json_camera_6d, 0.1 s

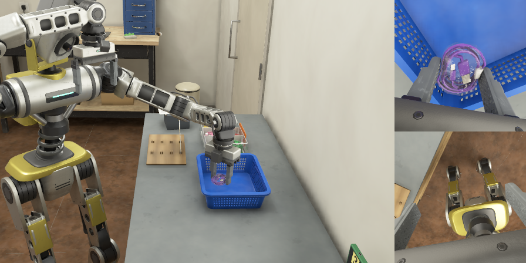R -297 -138 1219, -3 91 41, -69 28 -67, 110. L 80 157 1398, -3 91 41, 80 27 -53, 50. Base. Camera 805, 4 -91 -41
{"right": {"position": [-0.297, -0.138, 1.219], "rotation": [0.722, 0.307, -0.619, -0.691, 0.275, -0.669], "gripper": 0.110}, "left": {"position": [0.080, 0.157, 1.398], "rotation": [0.595, -0.309, 0.741, 0.803, 0.266, -0.534], "gripper": 0.050}, "base": [0.000, 0.000, 0.000]}

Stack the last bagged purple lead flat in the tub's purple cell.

{"right": {"position": [-0.297, -0.138, 1.219], "rotation": [0.723, 0.307, -0.620, -0.690, 0.275, -0.669], "gripper": 0.110}, "left": {"position": [0.081, 0.125, 1.426], "rotation": [0.595, -0.310, 0.742, 0.803, 0.270, -0.531], "gripper": 0.050}, "base": [0.000, 0.000, 0.000]}
